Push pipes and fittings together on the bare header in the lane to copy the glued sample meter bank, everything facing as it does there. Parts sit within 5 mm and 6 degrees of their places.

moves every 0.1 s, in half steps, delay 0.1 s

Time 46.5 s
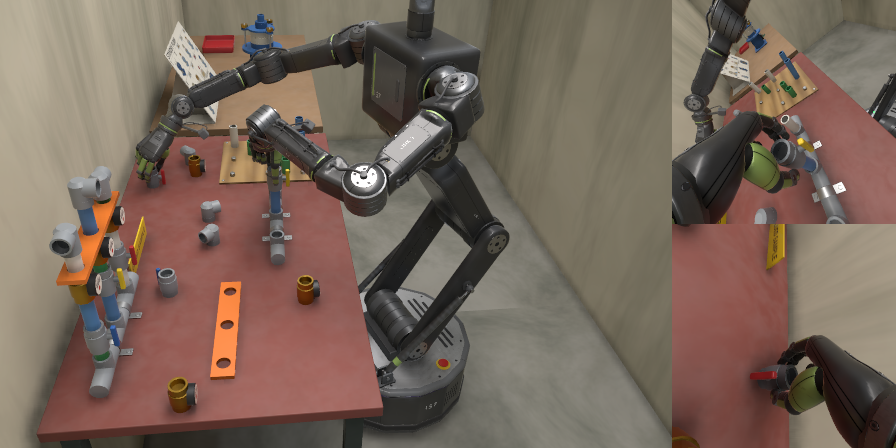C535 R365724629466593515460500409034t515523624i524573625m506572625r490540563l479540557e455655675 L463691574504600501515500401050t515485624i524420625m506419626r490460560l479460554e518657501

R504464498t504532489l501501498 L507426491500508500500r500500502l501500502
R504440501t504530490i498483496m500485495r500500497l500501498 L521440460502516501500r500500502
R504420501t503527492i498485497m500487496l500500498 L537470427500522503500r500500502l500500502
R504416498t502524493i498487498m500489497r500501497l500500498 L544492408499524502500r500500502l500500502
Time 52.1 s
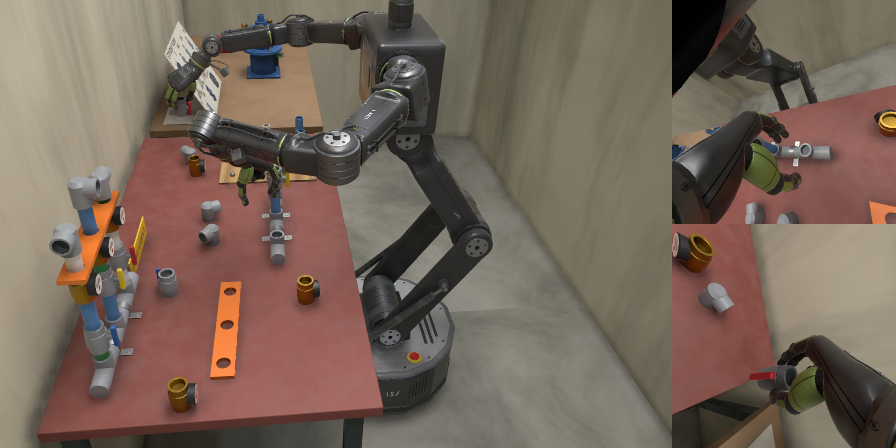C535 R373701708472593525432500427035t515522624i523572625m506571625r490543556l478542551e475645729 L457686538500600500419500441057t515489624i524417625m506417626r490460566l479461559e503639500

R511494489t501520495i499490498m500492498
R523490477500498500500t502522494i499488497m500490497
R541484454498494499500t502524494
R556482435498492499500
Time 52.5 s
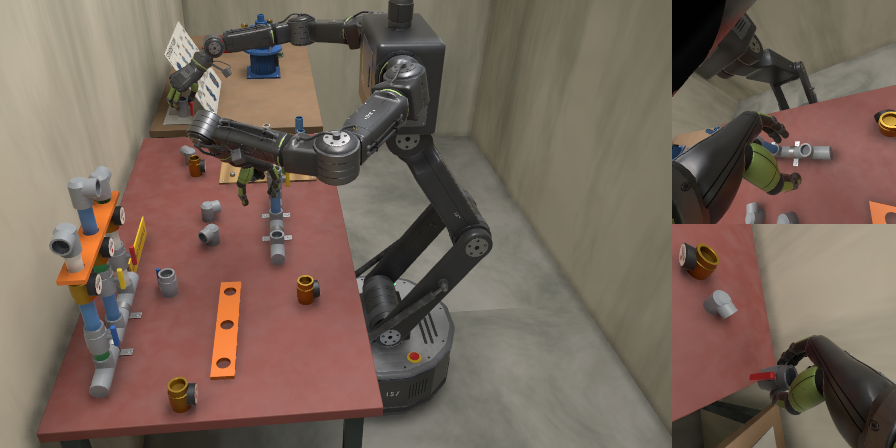C535 R376700704472593525433500426034t515523624i524572625m507571625r490543556l478542551e476645730 L457686538500600500419500441057t515489624i524417625m506417626r490460566l479461559e503639500

R565482424498492499500t502523494
R567482420498492499500t502521494
R569484422498492499500t502520495i498489498m500491498
R569486422498492499500t502519496i498490498m500492498
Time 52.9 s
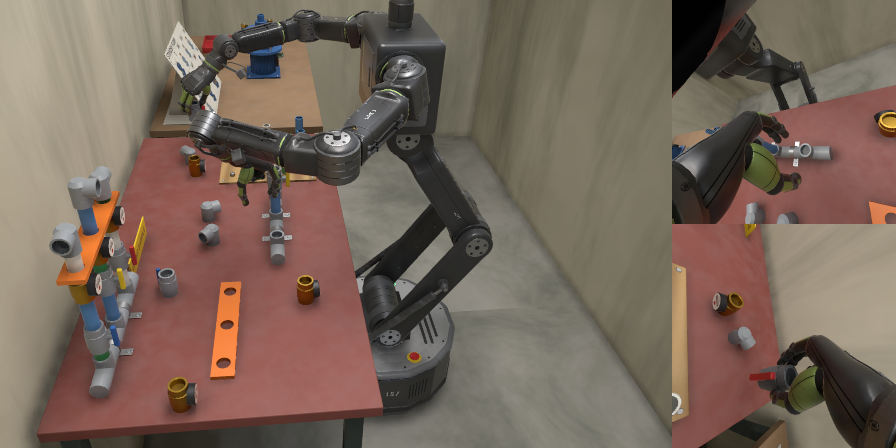C535 R390696688471593523438499422034t515523624i524572625m507571625r490543556l478542551e481643735 L457686538500600500419500441057t515489624i524417625m506417626r490460566l479461559e503639500

R567486420497492498500t502518496e502492504
R567484420497490498500t501517496i499491498
R567484420500490497500t501516496m500493498
R568486419500492497500t501515497
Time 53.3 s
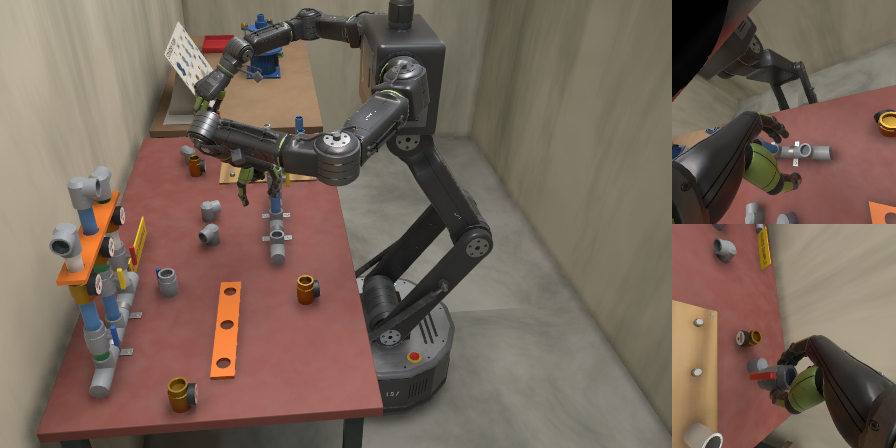C535 R404694670470594519443499418034t515523624i524572625m507571625r490543556l478542551e482642737 L457686538500600500419500441057t515489624i524417625m506417626r490460566l479461559e503639500

R567486420498492499500t501514497i499492498
R569486422498492499500
R569486422498492499500m500494498
R568488419498490499500
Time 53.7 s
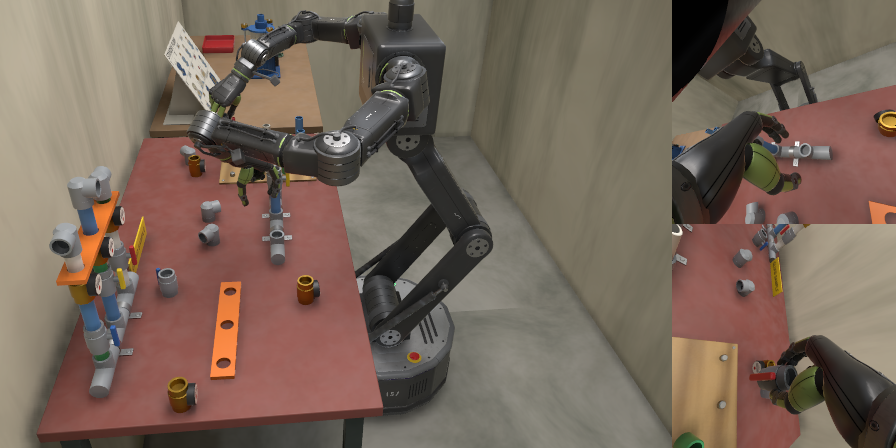C535 R419691653470594517448499415035t515522624i524572625m507571625r490543556l478542551e479643734 L457686538500600500419500441057t515489624i524417625m506417626r490460566l479461559e503639500

R567488420500490497500
R569490422500492497500t501516496m500493498
R569490422497492498500e463506450
R569490422497492498500
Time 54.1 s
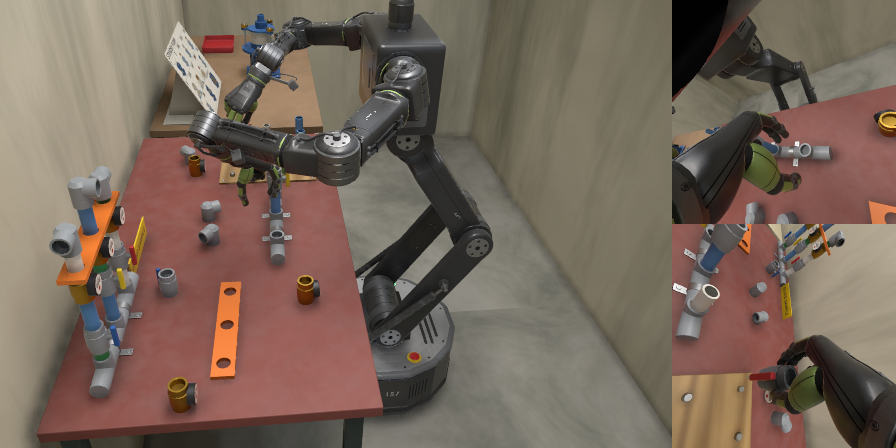C535 R433689635470594514453499412034t515522624i524572625m507571625r490543556l478542551e472646726 L457686538500600500419500441057t515489624i524417625m506417626r490460566l479461559e503639500

R566488422498492499500t502517496i498491498
R567492420500490497500m499492498
R567494423500490497500t502518495
R565494426498492499500i499490498
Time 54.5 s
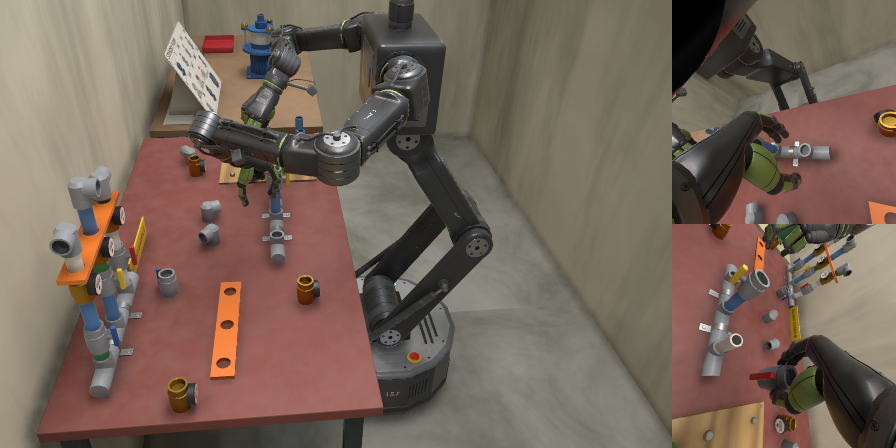C535 R448688617471595511459498409034t516523624i523572625m506571625r490543556l478542551e464649712 L457686538500600500419500441057t515489624i524417625m506417626r490460566l479461559e503639500

R556496437498494499500
R544500450500494500500t501519495m500491497
R529504469t501520495i499489498
R518506484497498500500
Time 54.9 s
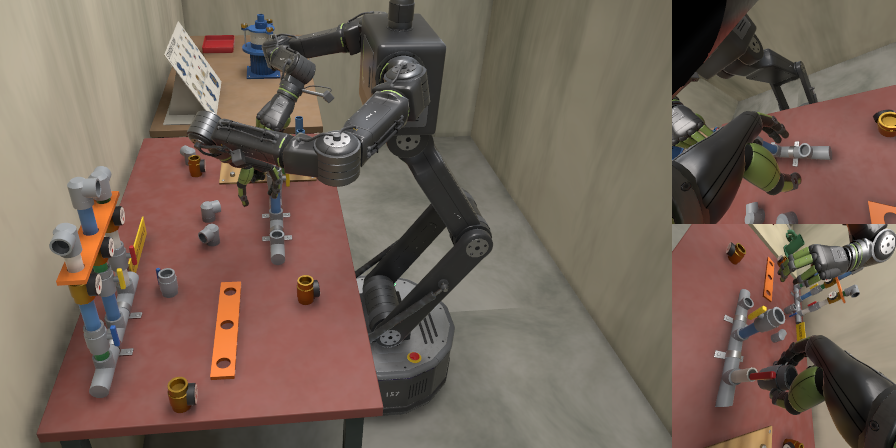C535 R458688604471595510464499407034t516523624i524572625m506571625r490543556l478542551e459652696 L457686538500600500419500441057t515489624i524417625m506417626r490460566l479461559e503639500

hold
hold
Rt501519495
hold
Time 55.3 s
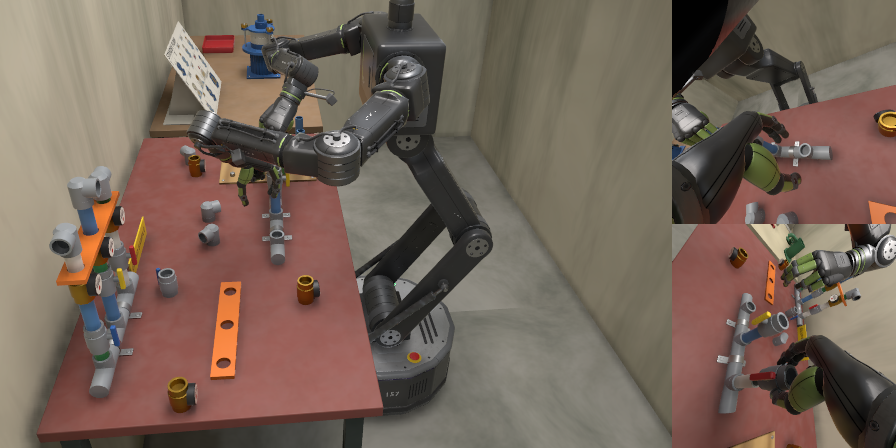C535 R460689603471595509464497407034t515523624i524572625m506571625r490543556l478542551e459653693 L457686538500600500419500441057t515489624i524417625m506417626r490460566l479461559e503639500

Rt501518496i498490498
hold
Rm500492498
hold
Rt502518496i499491498
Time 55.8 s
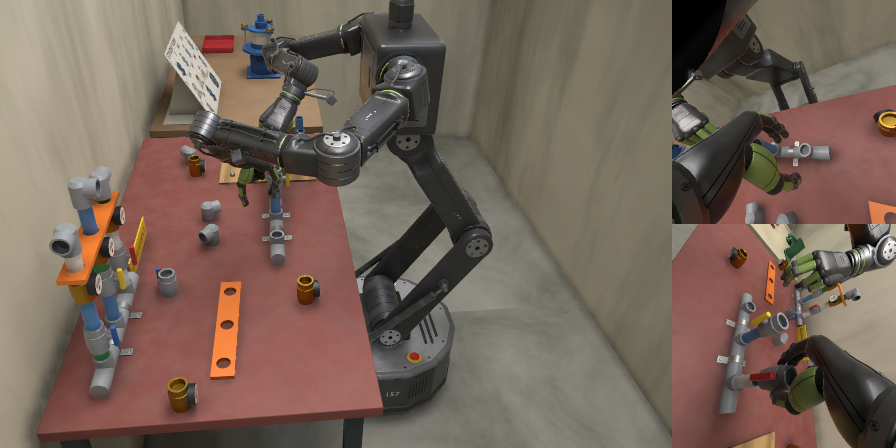C535 R460689603471595509464497407034t515522624i523572625m506571625r490543556l478542551e459653693 L457686538500600500419500441057t515489624i524417625m506417626r490460566l479461559e503639500

Rt501517496
R502498504
hold
hold
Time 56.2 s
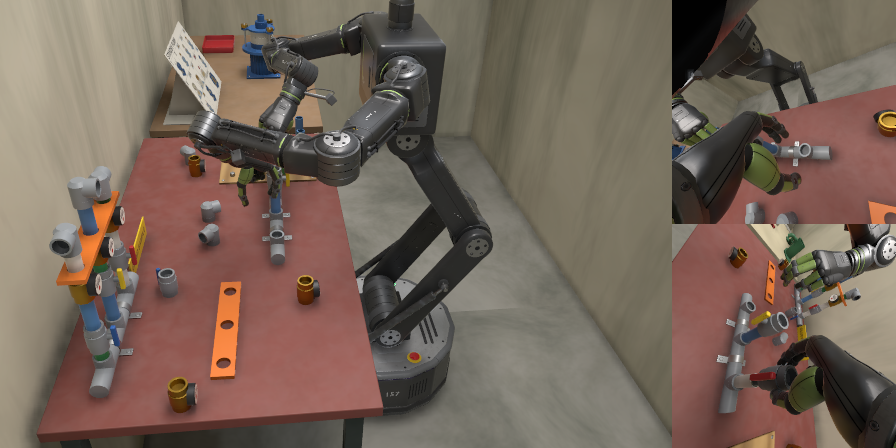C535 R460689603471595509464497407034t515522624i523572625m506571625r490543556l478542551e459653694 L457686538500600500419500441057t515489624i524417625m506417626r490460566l479461559e503639500

hold
Rt501516496m500493497
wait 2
R502500501502500501500t502518496m500492498
R502506501t502520495i499490498
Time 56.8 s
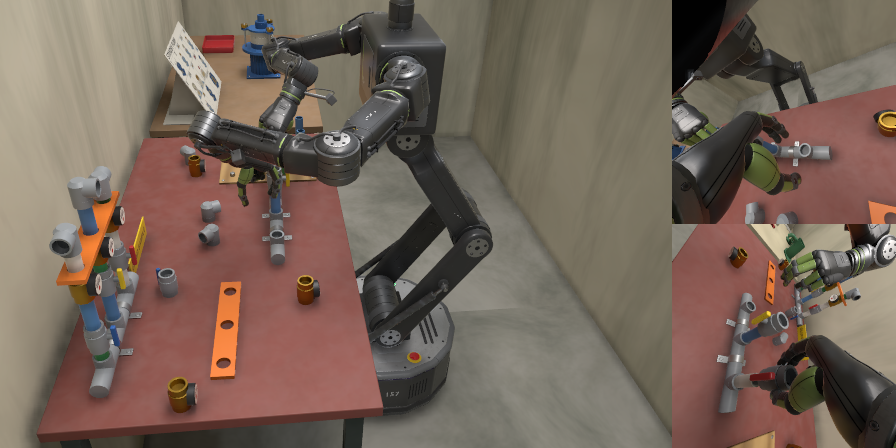C535 R460689603471595509464497407034t515522624i523572625m506571625r490543556l478542551e459653694 L457686538500600500419500441057t515489624i524417625m506417626r490460566l479461559e503639500

R502508501t502521495i499489498m500491498
R502510501t502520495
R500510503503500500500
R502510504t501518496i498490498
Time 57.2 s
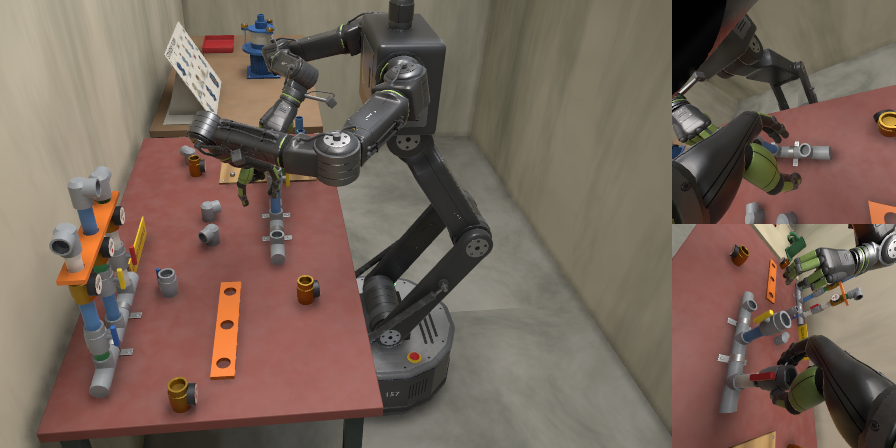C535 R460691603471595509464498407034t515523624i524572626m506571625r490543556l478542551e459654693 L457686538500600500419500441057t515489624i524417625m506417626r490460566l479461559e503639500

R502508501t501517496i498491498m500492497
R503508500t501516497m500493498
R502508501t501515497i499492498
R503508502
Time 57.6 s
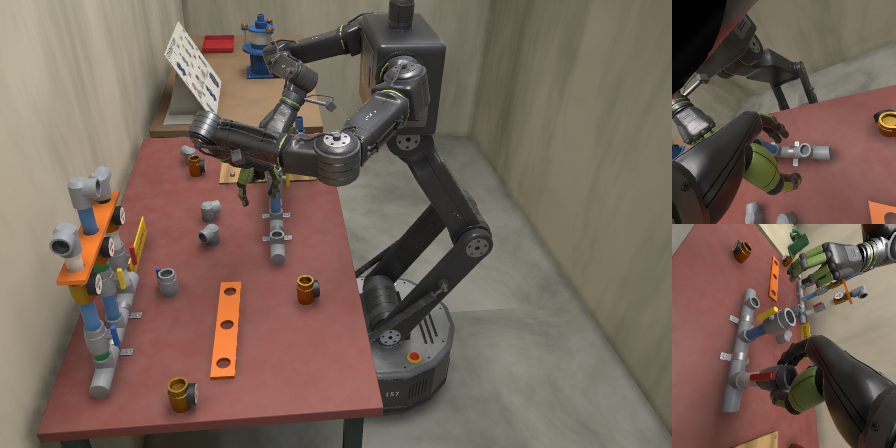C535 R459693603471595511464499407034t515522624i523572626m506571625r490543556l478542551e459655693 L457686538500600500419500441057t515489624i524417625m506417626r490460566l479461559e503639500

R503508502e500498500
R502508501m501494498
R500508503
R503508502
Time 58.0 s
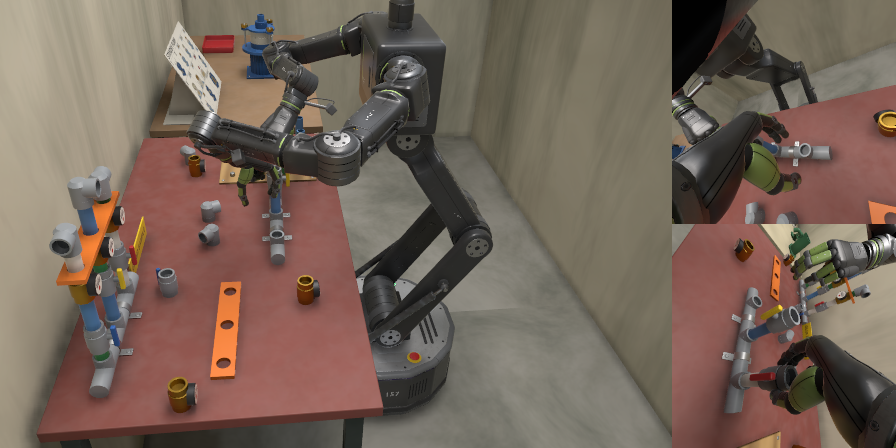C535 R460696603471595511464499407035t515522624i523572625m506571625r490543556l478542551e460656693 L457686538500600500419500441057t515489624i524417625m506417626r490460566l479461559e503639500

R503508502
R502508501
R502508501
R502506501
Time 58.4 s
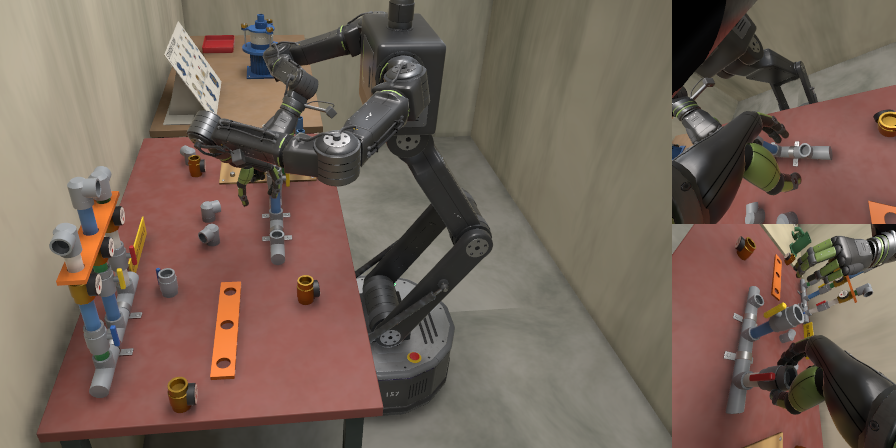C535 R460698603471595511464499407035t515522624i523572625m507571625r490543556l478542551e460657693 L457686538500600500419500441057t515489624i524417625m506417626r490460566l479461559e503639500

R502506501
R502508501
R502508504
R502496504t503517496m499493498
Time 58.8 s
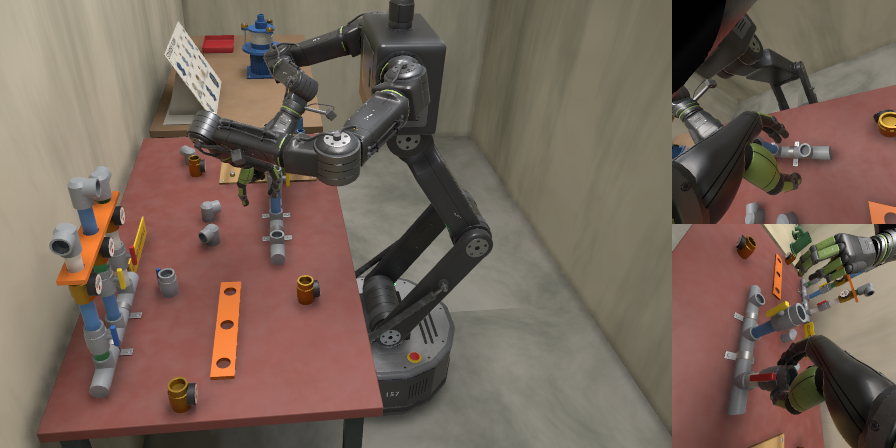C535 R460699603470595510464499407034t514522624i523571625m507571625r490543556l478542551e461658693 L457686538500600500419500441057t515489624i524417625m506417626r490460566l479461559e503639500

hold
hold
R502498501i499491498
hold
